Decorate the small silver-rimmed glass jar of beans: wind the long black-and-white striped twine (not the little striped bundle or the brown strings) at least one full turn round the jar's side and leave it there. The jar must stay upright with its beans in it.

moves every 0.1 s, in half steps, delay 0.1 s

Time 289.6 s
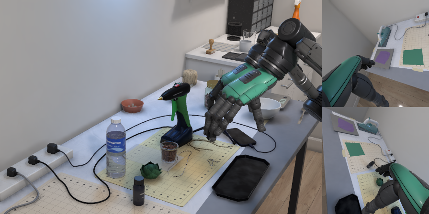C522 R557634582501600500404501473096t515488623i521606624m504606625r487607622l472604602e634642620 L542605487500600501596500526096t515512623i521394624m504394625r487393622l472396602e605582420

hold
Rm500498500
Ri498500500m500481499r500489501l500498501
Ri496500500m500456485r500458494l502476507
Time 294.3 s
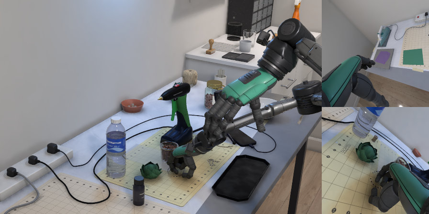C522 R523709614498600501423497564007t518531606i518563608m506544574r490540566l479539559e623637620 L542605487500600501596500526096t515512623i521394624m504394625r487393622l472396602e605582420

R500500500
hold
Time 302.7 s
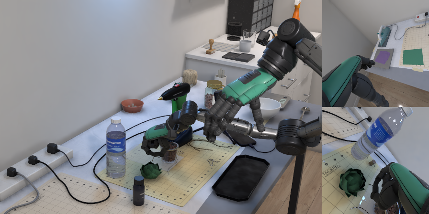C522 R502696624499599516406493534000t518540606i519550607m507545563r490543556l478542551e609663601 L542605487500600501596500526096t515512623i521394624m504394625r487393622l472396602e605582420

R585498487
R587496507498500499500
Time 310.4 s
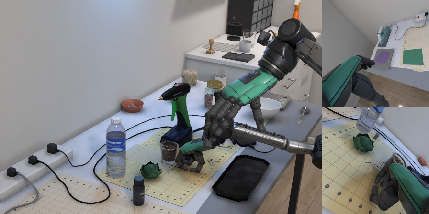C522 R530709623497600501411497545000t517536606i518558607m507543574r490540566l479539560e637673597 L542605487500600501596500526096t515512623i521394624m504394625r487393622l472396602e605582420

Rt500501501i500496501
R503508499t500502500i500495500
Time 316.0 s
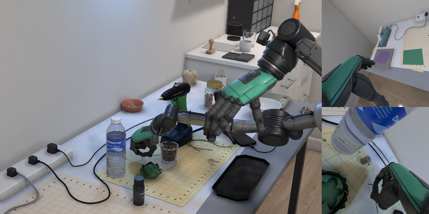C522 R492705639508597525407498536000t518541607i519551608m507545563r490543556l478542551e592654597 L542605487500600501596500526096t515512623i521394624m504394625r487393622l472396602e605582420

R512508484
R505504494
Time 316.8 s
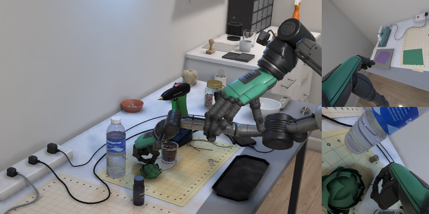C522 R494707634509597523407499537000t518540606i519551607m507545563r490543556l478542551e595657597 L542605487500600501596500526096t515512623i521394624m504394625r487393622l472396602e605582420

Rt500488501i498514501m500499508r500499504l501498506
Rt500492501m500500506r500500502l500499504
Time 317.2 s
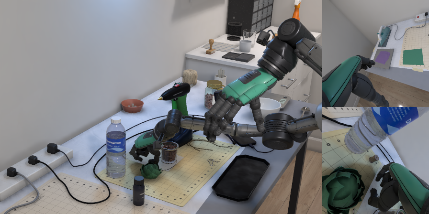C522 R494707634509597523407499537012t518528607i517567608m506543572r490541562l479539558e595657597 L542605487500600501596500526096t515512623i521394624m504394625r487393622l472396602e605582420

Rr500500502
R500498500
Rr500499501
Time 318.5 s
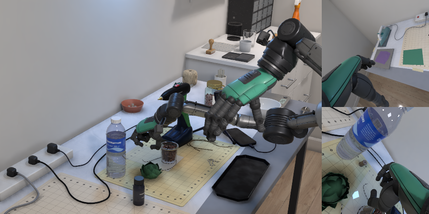C522 R495691634508597524407499537014t518527606i517567608m506543574r490540566l478539559e597653601 L542605487500600501596500526096t515512623i521394624m504394625r487393622l472396602e605582420

R546432497
R556450497
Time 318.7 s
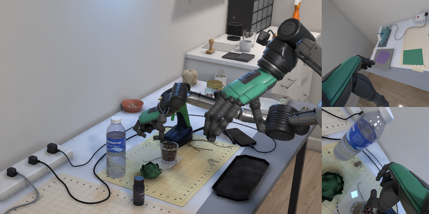C522 R498682634508597524407499537014t518527606i517567608m506543574r490540566l478539559e599651604 L542605487500600501596500526096t515512623i521394624m504394625r487393622l472396602e605582420

R555470499e549498527
R547484499
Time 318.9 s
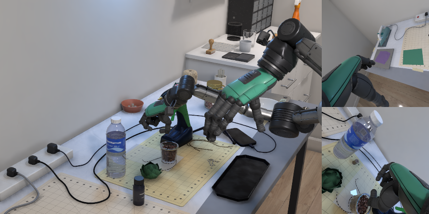C522 R505676634508597524407499537014t518527606i517567608m506543574r490540566l478539559e607651609 L542605487500600501596500526096t515512623i521394624m504394625r487393622l472396602e605582420

R527494499498502499500
hold
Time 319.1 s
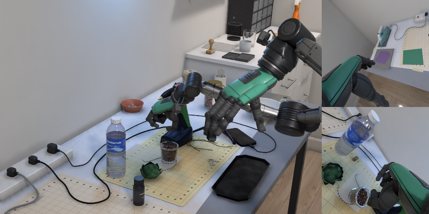C522 R509674634508597524407499537014t518527606i517567608m506543574r490540566l478539559e609651610 L542605487500600501596500526096t515512623i521394624m504394625r487393622l472396602e605582420

hold
hold
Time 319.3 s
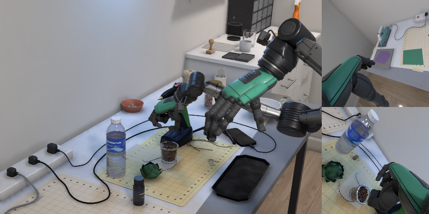C522 R510674634508597523407499537014t518527606i517567608m506543574r490540566l478539559e610652610 L542605487500600501596500526096t515512623i521394624m504394625r487393622l472396602e605582420

hold
hold
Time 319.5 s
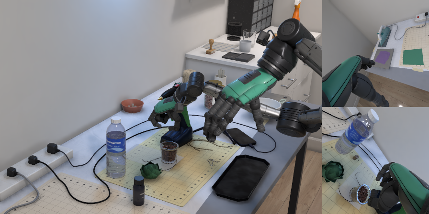C522 R510674634508597523407499537014t518527606i517567608m506543574r490540566l478539559e610652610 L542605487500600501596500526096t515512623i521394624m504394625r487393622l472396602e605582420

hold
hold
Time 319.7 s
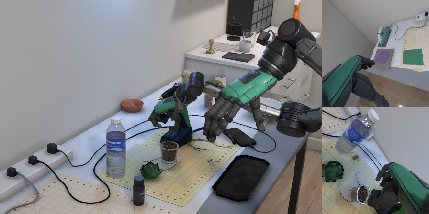C522 R510674634508597523407499537014t518527606i517567608m506543574r490540566l478539559e610652610 L542605487500600501596500526096t515512623i521394624m504394625r487393622l472396602e605582420

hold
hold
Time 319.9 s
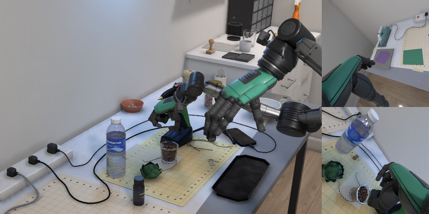C522 R510674634508597523407499537014t518527606i517567608m506543574r490540566l478539559e610652610 L542605487500600501596500526096t515512623i521394624m504394625r487393622l472396602e605582420

hold
hold
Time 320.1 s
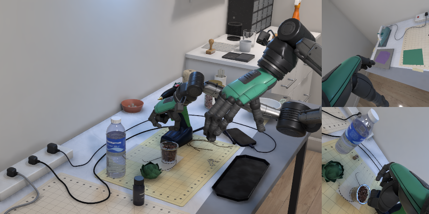C522 R510674634508597523407499537014t518527606i517567608m506543574r490540566l478539559e609652610 L542605487500600501596500526096t515512623i521394624m504394625r487393622l472396602e605582420

done
